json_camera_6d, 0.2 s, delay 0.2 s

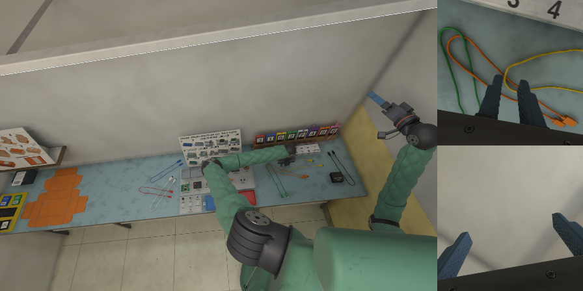R 635 -183 824, -26 -73 63, -81 -19 -55, 110. L 458 136 1454, 11 51 85, 99 -12 -6, 22. Base. Camera 1422, -11 -51 -85
{"right": {"position": [0.635, -0.183, 0.824], "rotation": [-0.525, 0.651, 0.548, -0.811, -0.190, -0.553], "gripper": 0.110}, "left": {"position": [0.458, 0.136, 1.454], "rotation": [-0.068, -0.854, 0.516, 0.991, -0.116, -0.061], "gripper": 0.022}, "base": [0.000, 0.000, 0.000]}

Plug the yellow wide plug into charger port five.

{"right": {"position": [0.636, -0.183, 0.825], "rotation": [-0.526, 0.651, 0.547, -0.811, -0.190, -0.553], "gripper": 0.110}, "left": {"position": [0.509, 0.085, 1.412], "rotation": [-0.386, -0.645, 0.660, 0.882, -0.467, 0.060], "gripper": 0.025}, "base": [0.000, 0.000, 0.000]}
